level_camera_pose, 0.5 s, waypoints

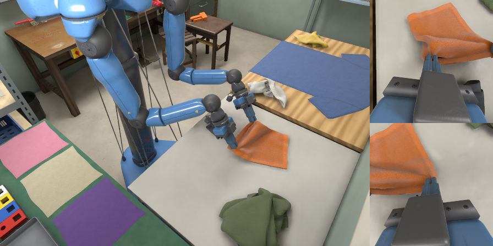R 187 834 660, 45 84 -30, -56 0 -83, 4. L 302 838 821, 40 71 -58, -83 0 -56, 4. Base. Camera 1047, -2 72 69, 100 3 0
R547709415545584470444500417004 L576710455540571442417500444004 B500500500

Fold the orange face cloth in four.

R552695411544585470444500417000 L581696451548569446424501435002
